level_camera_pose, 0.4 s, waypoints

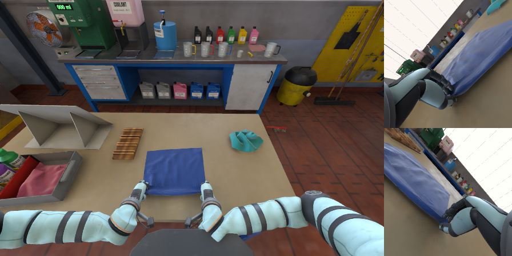R 52 633 231, 0 95 30, 0 -30 95, 9, tips 12 29 104, 17 50 105, 4 50 105. L -193 632 233, 0 95 31, 0 31 -95, 12, tips 13 -27 104, 18 -52 105, 4 -52 105. Base. Head 0 45. Camera 1504, 0 72 69, 100 0 0
R513658308500595530500470595009t500500500i500500500m500500500 L452658308500595531500531405012t500500500i500500500m500500500 B500500500 E500500

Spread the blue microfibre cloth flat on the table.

R513658306500596530500470596023t501493500i501506500m500506500 L452658306500596529500529404024t500506500i500495500m500496500
